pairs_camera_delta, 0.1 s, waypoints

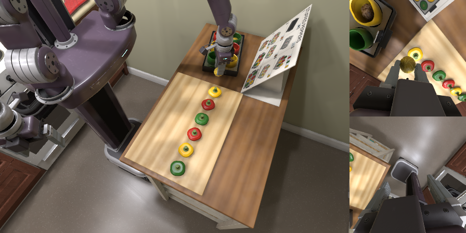R -386 89 587, 6 50 86, -96 25 -8, 94. L 205 -220 920, 5 50 86, 9 86 -50, 38. Base. Camera 846, -6 -50 -86

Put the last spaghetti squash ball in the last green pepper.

R: position x=+0 y=+0 z=+0 rotation rx=+0.1 ry=-0.2 rz=-0.5 | L: position x=+2 y=-66 z=+41 rotation rx=+0.3 ry=+0.1 rz=-0.1 grip=-6 | base forward=+0 left=-1 turn_left=+0.0
